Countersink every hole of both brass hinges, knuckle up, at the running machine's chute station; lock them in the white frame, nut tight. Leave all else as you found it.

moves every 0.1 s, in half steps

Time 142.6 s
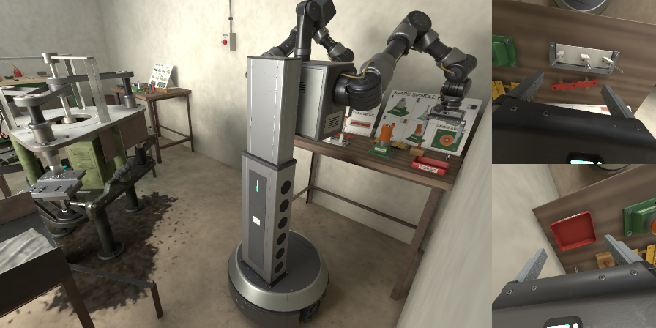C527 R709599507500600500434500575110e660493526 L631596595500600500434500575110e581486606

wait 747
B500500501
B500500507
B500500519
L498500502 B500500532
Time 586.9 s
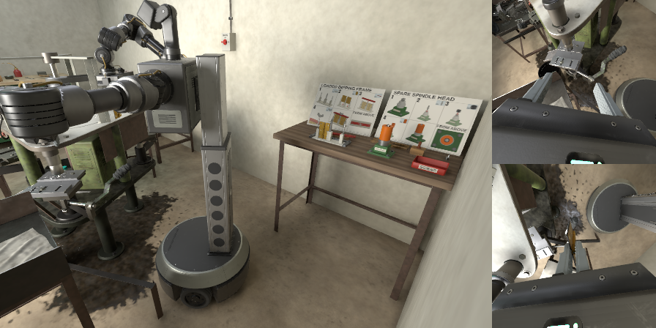C527 R334574570500600500600500495008e349488629 L312587468456563564590536526080e389537382

hold
hold
hold
hold
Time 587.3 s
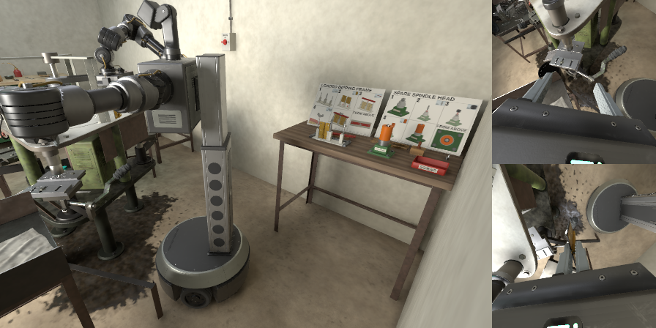C527 R334574570500600500600500495008e349488629 L312587468456563564590536526080e389537382

hold
hold
hold
hold
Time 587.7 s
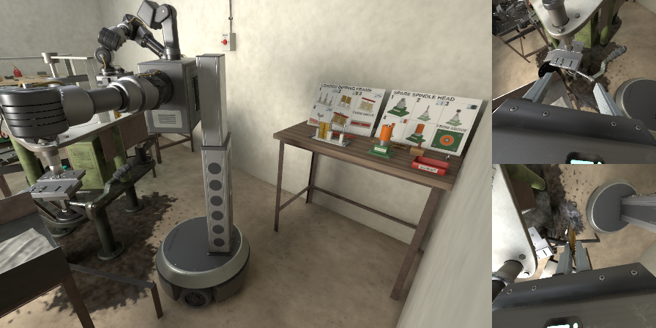C527 R334574570500600500600500495008e349488629 L312587468456563564590536526080e389537382

hold
hold
hold
hold
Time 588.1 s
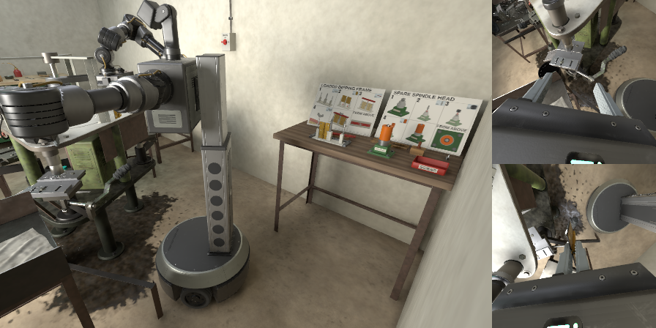C527 R334574570500600500600500495008e349488629 L312587468456563564590536526080e389537382

hold
hold
hold
hold
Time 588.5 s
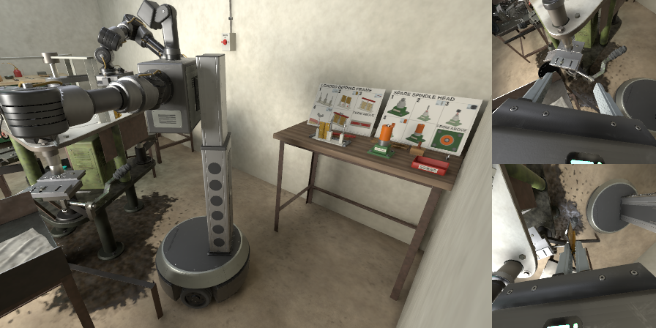C527 R334574570500600500600500495008e349488629 L312587468456563564590536526080e389537382

hold
hold
hold
hold
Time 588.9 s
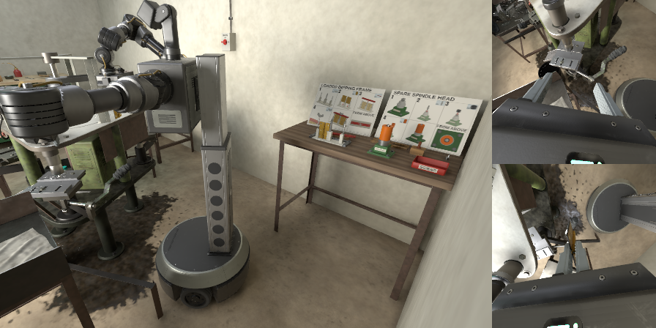C527 R334574570500600500600500495008e349488629 L312587468456563564590536526080e389537382

hold
hold
hold
hold
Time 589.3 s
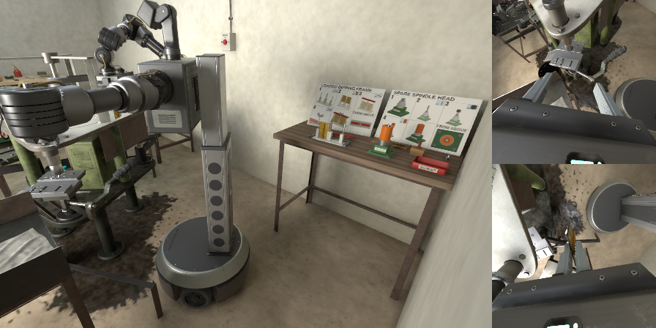C527 R334574570500600500600500495008e349488629 L312587468456563564590536526080e389537382

hold
hold
hold
hold
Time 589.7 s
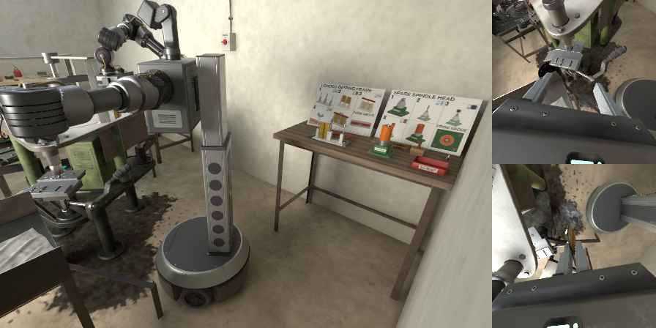C527 R334574570500600500600500495008e349488629 L312587468456563564590536526080e389537382

hold
hold
hold
hold
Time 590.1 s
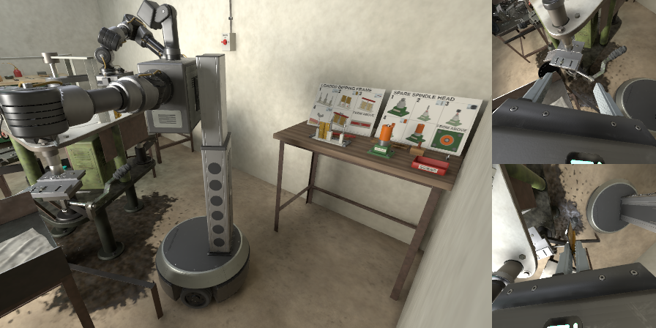C527 R334574570500600500600500495008e349488629 L312587468456563564590536526080e389537382

hold
hold
hold
hold
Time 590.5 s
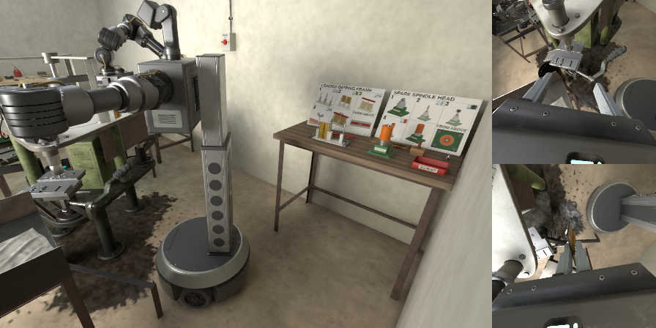C527 R334574570500600500600500495008e349488629 L312587468456563564590536526080e389537382

hold
hold
hold
hold
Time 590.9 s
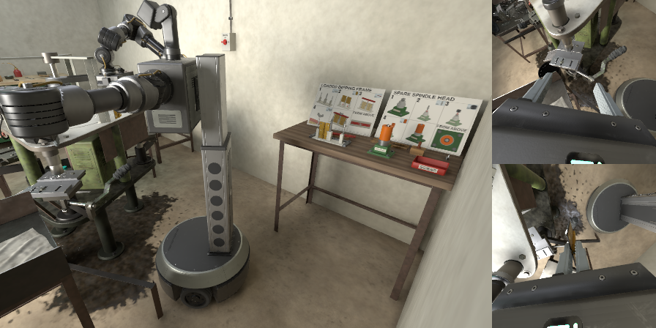C527 R334574570500600500600500495008e349488629 L312587468456563564590536526080e389537382

hold
hold
hold
hold
